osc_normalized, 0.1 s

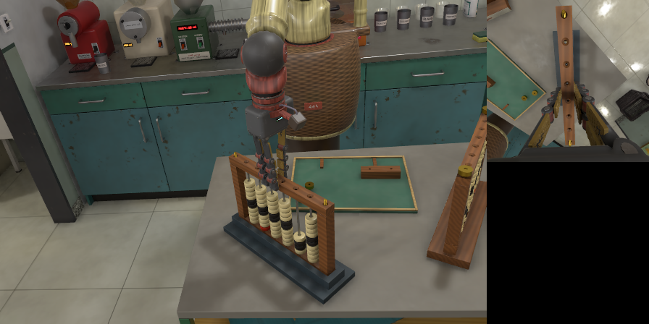R 777 -120 236, -2 -1 -100, 70 -72 -1, 25. Base. Camera 1549 -78 781, -83 -12 -54, -6 99 -12

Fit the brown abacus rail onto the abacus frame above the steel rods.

[0.001, -0.002, -0.013, 0.000, 0.000, 0.000, 0.79, 0.000, 0.000, 0.000]
